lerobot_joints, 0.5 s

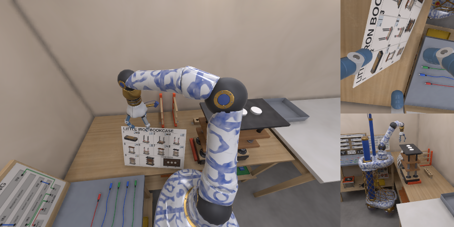R joints 17 29 73 94 -27 79 -101, 406 255 1145, -1 -1 -100, -94 33 1, 70, tips 0 -43 147, 38 22 147, -37 22 147. Torso joints 581. Base. Head -6 46. Camera 20 143 1607, 70 -7 -72, -10 -100 0
{"j1.pos": 16.5, "j2.pos": 28.6, "j3.pos": 72.6, "j4.pos": 94.3, "j5.pos": -27.4, "j6.pos": 78.6, "j7.pos": -100.6, "grip.pos": 50, "thumb_x.pos": 0.0, "thumb_y.pos": -42.9, "thumb_z.pos": 146.7, "index_x.pos": 37.9, "index_y.pos": 21.8, "index_z.pos": 146.9, "middle_x.pos": -37.2, "middle_y.pos": 21.5, "middle_z.pos": 146.6, "t1.pos": 581.2, "forward.pos": 0.0, "left.pos": 0.0, "turn_left.pos": 0.0, "pan.pos": -5.7, "tilt.pos": 45.7}

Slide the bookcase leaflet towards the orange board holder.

{"j1.pos": 4.0, "j2.pos": 31.5, "j3.pos": 67.4, "j4.pos": 87.2, "j5.pos": -28.4, "j6.pos": 81.0, "j7.pos": -86.0, "grip.pos": 50, "thumb_x.pos": 0.0, "thumb_y.pos": -42.5, "thumb_z.pos": 146.6, "index_x.pos": 37.6, "index_y.pos": 21.7, "index_z.pos": 146.9, "middle_x.pos": -37.0, "middle_y.pos": 21.7, "middle_z.pos": 146.6, "t1.pos": 580.8, "forward.pos": -0.1, "left.pos": 0.1, "turn_left.pos": 0.0, "pan.pos": -5.8, "tilt.pos": 45.7}
